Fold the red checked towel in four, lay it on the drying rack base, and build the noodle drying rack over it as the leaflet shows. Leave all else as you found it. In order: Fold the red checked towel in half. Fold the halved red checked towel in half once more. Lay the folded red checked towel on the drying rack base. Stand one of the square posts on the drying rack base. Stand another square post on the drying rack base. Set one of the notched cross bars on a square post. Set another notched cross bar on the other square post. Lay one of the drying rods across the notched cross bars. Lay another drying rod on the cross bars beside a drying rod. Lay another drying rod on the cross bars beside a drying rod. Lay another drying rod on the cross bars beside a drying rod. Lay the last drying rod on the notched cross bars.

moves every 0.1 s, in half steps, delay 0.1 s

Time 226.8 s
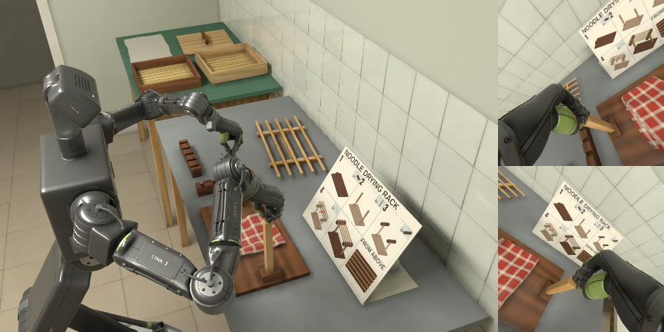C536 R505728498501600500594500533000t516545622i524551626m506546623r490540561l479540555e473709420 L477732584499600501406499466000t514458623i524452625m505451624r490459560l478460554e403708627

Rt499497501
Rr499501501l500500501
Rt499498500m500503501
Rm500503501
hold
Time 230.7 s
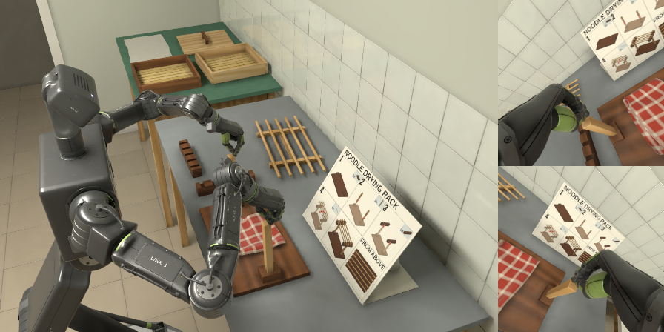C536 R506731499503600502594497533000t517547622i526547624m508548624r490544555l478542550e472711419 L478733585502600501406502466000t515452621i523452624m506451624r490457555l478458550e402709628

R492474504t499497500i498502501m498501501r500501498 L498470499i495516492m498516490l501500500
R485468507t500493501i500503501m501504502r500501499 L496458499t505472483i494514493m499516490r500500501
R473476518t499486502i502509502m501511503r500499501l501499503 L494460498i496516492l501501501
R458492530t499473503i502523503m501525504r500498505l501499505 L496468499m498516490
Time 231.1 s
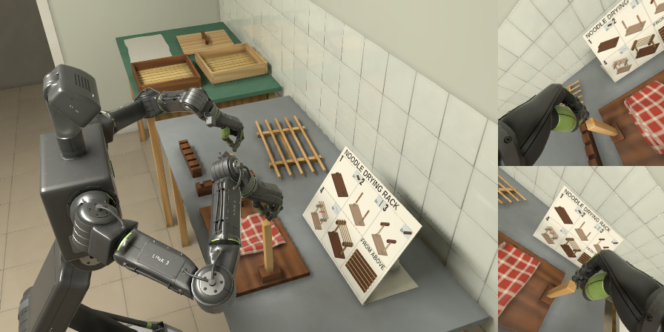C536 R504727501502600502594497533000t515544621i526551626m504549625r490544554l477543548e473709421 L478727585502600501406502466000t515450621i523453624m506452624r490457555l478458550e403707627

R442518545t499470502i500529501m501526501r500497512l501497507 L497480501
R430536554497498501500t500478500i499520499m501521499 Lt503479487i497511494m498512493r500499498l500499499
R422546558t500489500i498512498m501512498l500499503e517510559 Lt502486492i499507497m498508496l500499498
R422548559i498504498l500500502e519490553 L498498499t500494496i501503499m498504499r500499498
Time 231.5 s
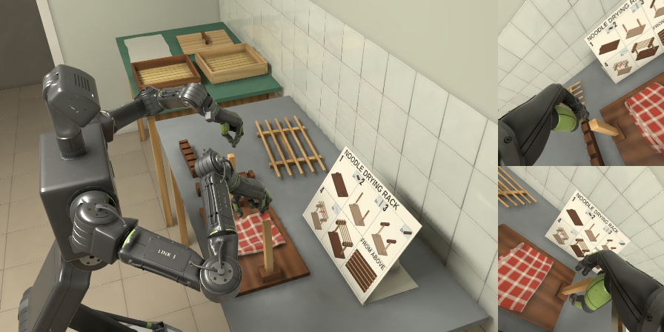C536 R493730509502600501594498534047t514515624i526578627m505577627r490540564l478540555e476712430 L478724585502600501406502466000t515451621i522453624m506452624r490456555l478458550e404705627

R422548558499500502500t500499501e519484562 Lt499503500i502498501m500499501r500499498l500499498
R422548558499498502500l500500502e517480572 Lt499507501i501497501m502497502r500500501l500500501
R422550558499498502500t501501500m500499500e515476577 Lt498506501i501497501r500501503l501502503
R423548556i499500500e513466583 Lt498506501r500502505l501502505
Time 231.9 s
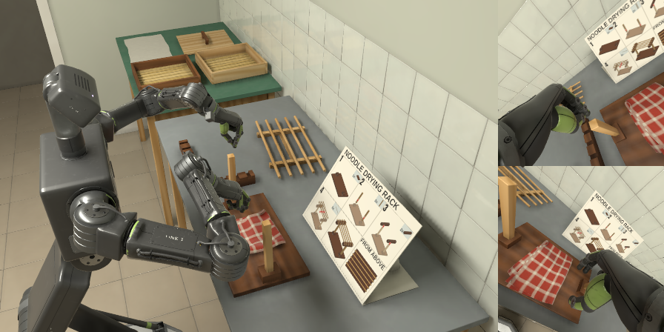C536 R477741522501600500594499534056t514511624i524582625m506582626r490541566l478540558e480709444 L478724585502600501406502466000t515451620i525451625m504452624r490456554l477457548e404705627

R431542550t501501500l501500501e507468583 Ll501502504
R443534541499500502500e499486574 Lt497505501r500501503
R460522528l501499501e496488554
R476514515e500480530 Ll501500501
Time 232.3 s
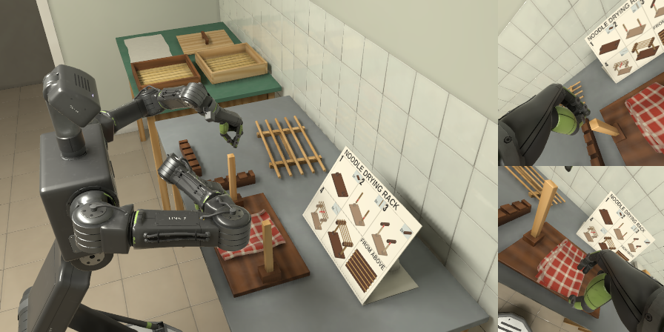C536 R461752535501600499594500535055t515512624i523582625m506582626r490541566l479540559e481703462 L478724586502600501406502466000t515453620i526450626m504452624r490458559l478460554e404705627

R488506504
Lr500500501l500500501
hold
hold
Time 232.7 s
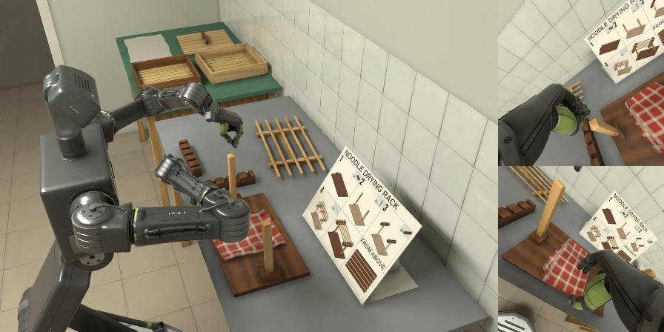C536 R459753536500600500594500535055t515512624i523582625m506581626r490541566l479539560e481701466 L478724585502600501406502466000t515453620i526449626m504452624r490458560l479460555e404705627

hold
hold
Lt497505501
Lm500497502
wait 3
B500505500
Lt498502501i499501500 B500512500
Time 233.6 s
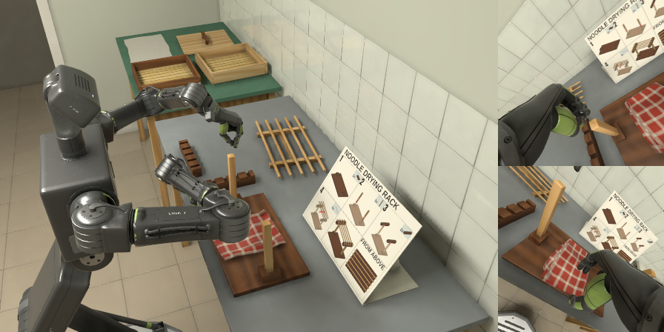C536 R459753536500600500594500535055t515512624i523582625m506581626r490541566l479539560e481701466 L478724585502600501406502466000t514456620i526449626m504450626r490458561l478460555e404705627

B500521500
R496498505 Lt500486495i497509497m499507496 B499529500
Lt502473486i495515493m498514491r500500499l501500499 B499536500
Lt503473485i495515493m499514491r500500497l501499498 B499543500
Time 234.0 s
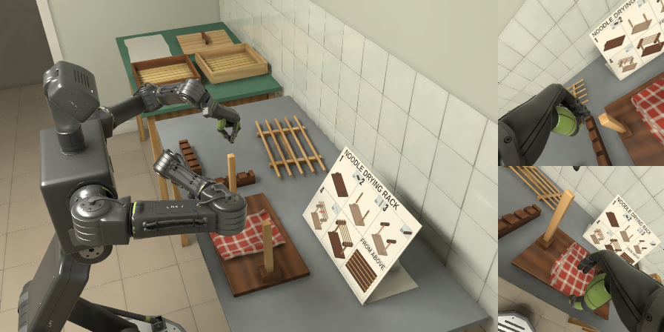C536 R457753543500600500594500535055t515512624i523582625m506581626r490541566l479539560e478701474 L475724592502600501406502466000t513455620i525451625m504450626r490458561l478460555e401705635

Lt501482490i499510495m498510494 B500548500
Lt502489494i504506498m495506497r500499497l500499498 B499553500
Lt501499498i504501500m497503498l500500498 B499556500
Lt501506501i502493502m503500500r499499497l500500498 B499559500
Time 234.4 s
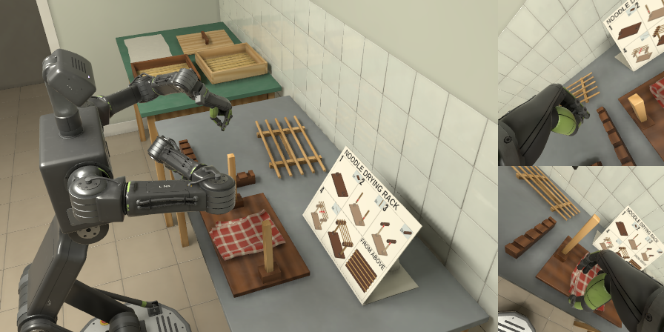C536 R449753562500600500594500535055t515512624i523582625m506581626r490541566l479539560e471701493 L468724612502600501406502466000t511452619i523456623m501449626r490458558l479459553e394705654

Lr499499499l500500499 B499560500
Lr500500501l500500501 B499561500
Li501496501r500501503l501501503 B499560500
Lr500501503 B499558500
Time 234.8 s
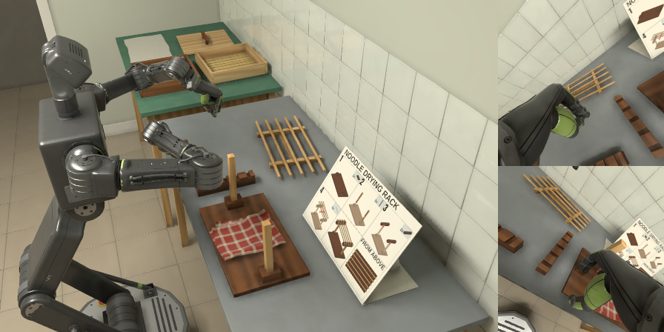C536 R439753590500600500594500535055t515512624i523582625m506581626r490541566l479539560e462701517 L457724640502600501406502466000t512456619i523454624m504448626r490457557l478459552e385705678

Lm500501500r500501502 B499554500
Lt501502501r500500502l500500501 B499550500
Lr500500501l500500501 B500546500
Lm501501499 B500540500
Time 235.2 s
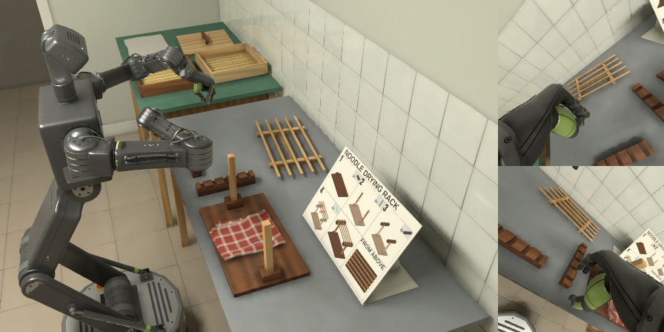C536 R431753612500600499594500535055t515512624i523582625m506581626r490541566l479539560e454701539 L449724662502600500406502466000t511457619i523454624m504449627r490458560l479460554e377705701

B499532500
B499525500
Lm500502499 B500517500
B500509500
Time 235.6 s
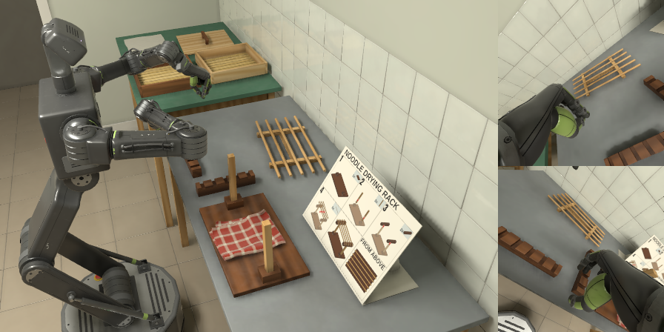C536 R427753624500600499594500535055t515512624i523582625m506581626r490541566l479539560e449701553 L445724673502600500406502466000t512457619i523454624m505449626r490458560l478460555e372705714

hold
hold
hold
hold
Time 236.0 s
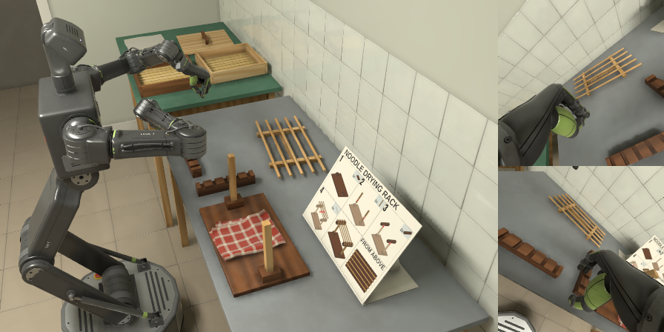C536 R426753625500600500594500535055t515512624i523582625m506581626r490541566l479539560e448701555 L445724675502600501406502466000t512457619i523454624m505449626r490458560l478460555e372705717

hold
hold
hold
hold
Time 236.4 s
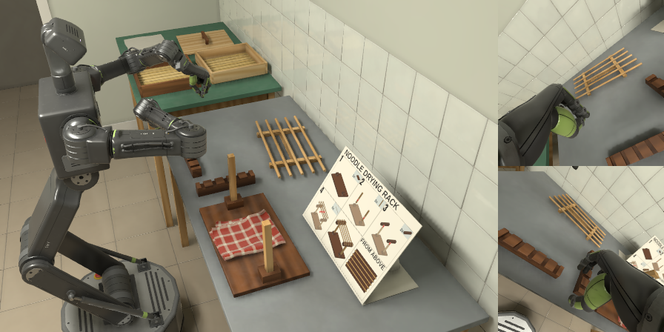C536 R426753626500600499594500535055t515512624i523582625m506581626r490541566l479539560e448701556 L444724675502600501406502466000t512457619i523454624m505449626r490458560l478460555e371705717

hold
R498504506
R498510518
R500518536 Lt501501501i501496501
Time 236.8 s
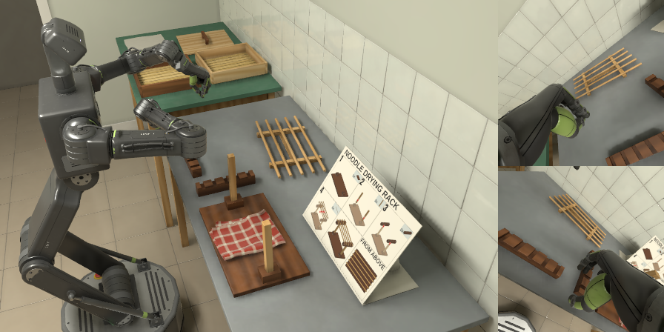C536 R426754627500600500594500535055t515512624i523582625m506581626r490541566l479539560e448701556 L445724675502600501406502466000t512457619i523454624m505449626r490458560l478460555e371705717

R499528551 L498498499
R498538565
R501542577
R501544581e476522563
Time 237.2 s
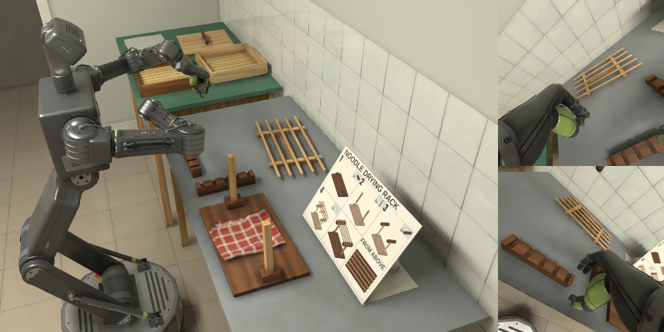C536 R426761639500600499594500535055t515512624i523582625m506581626r490541566l479539560e445705565 L444724675502600501406502466000t512457620i523454624m505449626r490458560l478460555e371705717

R499544580e471532560
R499538570e466554548
R499530557e465564532
R501522539e471552522
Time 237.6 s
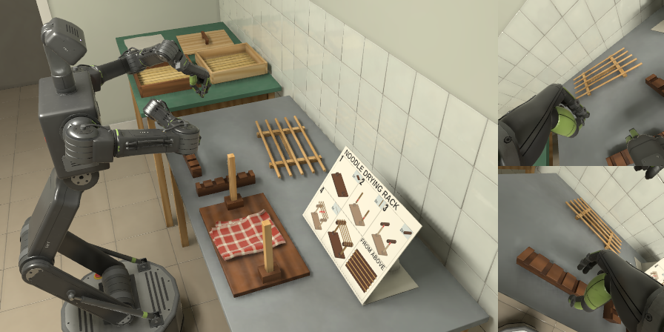C536 R426770656500600499594501535055t515512624i523582625m506581626r490541566l479539560e439713578 L444724675502600501406502466000t512457620i523454624m505449626r490458560l478460555e371705717

R500512523e483528513
R499506510e492512506
hold
hold
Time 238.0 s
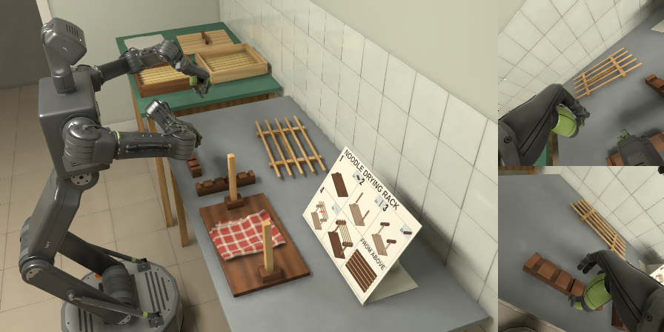C536 R427773661500600499594500535055t515512624i523582625m506581626r490541566l479539560e435721582 L444724675502600501406502466000t512457620i523454624m505449626r490458560l478460555e371705717

hold
R501504498502500501500
R501512498e493522495
R501522498e487536495
R500530500e486534497 Lt501502501
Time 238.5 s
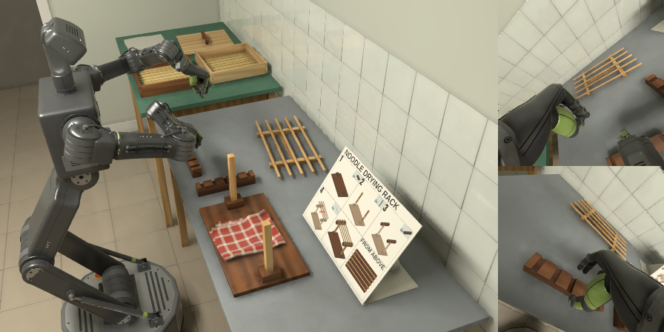C536 R427775661500600500594500535055t515512624i523582625m506581626r490541566l479539560e434723581 L444724675502600501406502466000t512457620i523454624m505449626r490458560l478460555e371705717

R500536500e484536497
R500540500e480540495
R501536498e482532496
R499528497e490518499
